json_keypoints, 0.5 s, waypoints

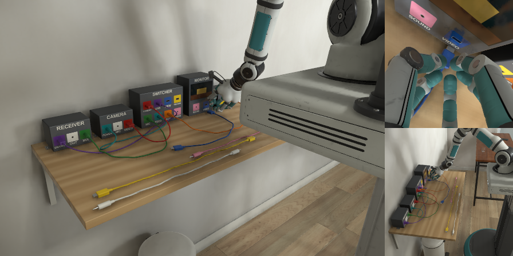R 678 -233 967, 70 -1 -71, -23 -95 -22, 16, tips 0 -18 146, 14 -3 147, 12 13 146, -6 11 144, -16 -5 145. Base. Camera -161 588 1336, 71 -59 -38, -63 -77 1
{"arm": {"points": [594.1, -231.7, 1051.9, 682.7, -215.5, 970.5, 674.2, -250.0, 962.6], "thumb": [0.0, -18.2, 145.6], "index": [13.8, -2.8, 147.4], "middle": [12.1, 12.9, 145.9], "ring": [-5.8, 11.3, 144.0], "little": [-16.1, -4.7, 144.9]}, "base": [0.0, 0.0, 0.000]}

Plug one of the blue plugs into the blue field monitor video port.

{"arm": {"points": [598.1, -233.2, 1047.5, 687.5, -210.3, 967.3, 677.3, -255.2, 957.0], "thumb": [0.0, -22.3, 146.2], "index": [20.8, -5.5, 147.1], "middle": [13.6, 17.2, 146.6], "ring": [-11.2, 16.8, 146.7], "little": [-22.0, -6.1, 146.1]}, "base": [-0.2, 0.0, 0.000]}
